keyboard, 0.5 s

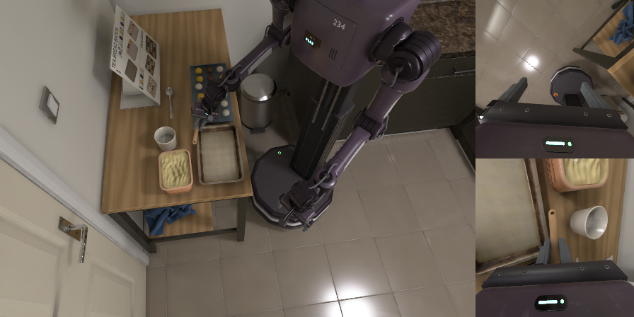R -168 1119 783, -43 89 -16, -89 -44 -5, 16. L 205 1089 368, 1 100 0, -68 0 73, 110. Base. Camera 2014, 1 87 49, 100 -1 0

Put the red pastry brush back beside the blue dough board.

R> a51 w108 i8 q1 l16 x6
